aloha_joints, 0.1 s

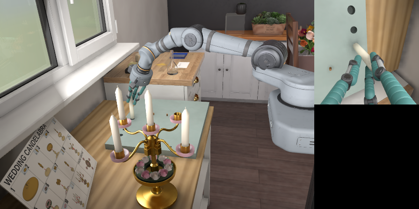R joints 49 -34 72 46 -16 39 31, 780 -303 145, 43 -18 -88, 74 64 23, 25. Torso joints 796. Camera 263 933 746, 27 -86 -43, -96 -27 -7
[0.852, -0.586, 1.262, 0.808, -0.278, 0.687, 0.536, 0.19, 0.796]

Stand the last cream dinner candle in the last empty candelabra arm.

[0.977, -0.757, 1.139, 0.952, -0.254, 0.683, 0.497, 0.13, 0.796]
